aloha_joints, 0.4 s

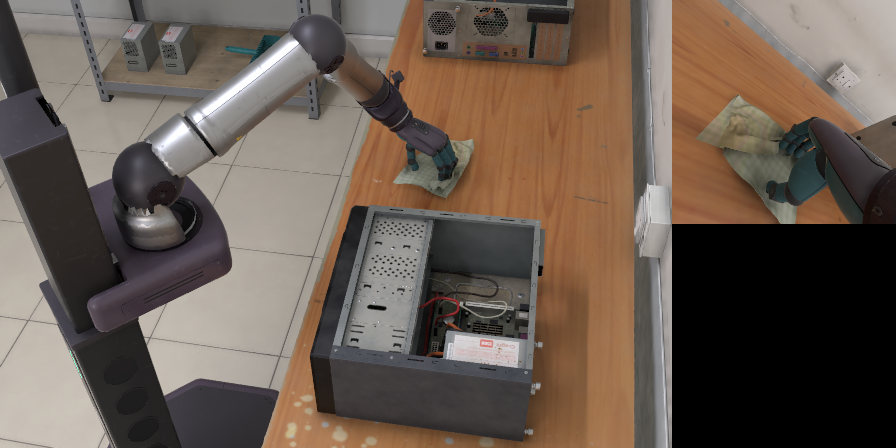R joints 0 70 26 74 91 -56 -57, 678 57 16, 4 -5 -100, 64 -76 7, 50, tips 15 10 123, 21 75 125, 4 75 125, -13 75 122, -28 77 110. Torso joints 692. Camera -205 -1105 1252, 35 63 -69, 84 -53 -7
[0.008, 1.219, 0.457, 1.297, 1.590, -0.969, -1.003, 0.52, 0.015, 0.010, 0.123, 0.021, 0.075, 0.125, 0.004, 0.075, 0.125, -0.013, 0.075, 0.122, -0.028, 0.077, 0.110, 0.692]

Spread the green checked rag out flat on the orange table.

[0.026, 1.228, 0.463, 1.276, 1.601, -0.955, -1.037, 0.71, 0.015, -0.001, 0.124, 0.021, 0.085, 0.125, 0.004, 0.085, 0.125, -0.013, 0.085, 0.122, -0.027, 0.084, 0.110, 0.692]
